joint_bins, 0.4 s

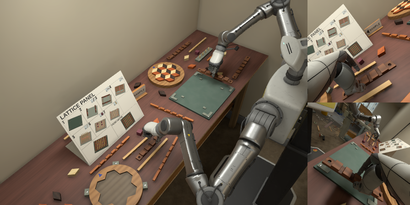R joints 108 74 -113 126 138 -32 -57, 492 -178 873, -1 5 -100, -7 100 5, 10, tips 16 33 133, 17 70 135, 7 48 68, -11 47 60. L joints -5 69 6 136 50 -75 41, 496 446 859, 5 0 -100, -100 0 -5, 27, tips 14 -21 134, 16 -80 135, 6 -47 80, -11 -44 72. Torso joints 596. Base. Camera -44 1077 1966, 45 -54 -71, -78 -62 -2

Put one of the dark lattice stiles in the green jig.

128 120 117 133 116 149 142 0 128 128 128 128 128 128 128 128 128 128 128 128 128 128 128 128 128 128 128 66 128 128 128 128 128 128 128 128 128 128 128 128 128 128 128 128
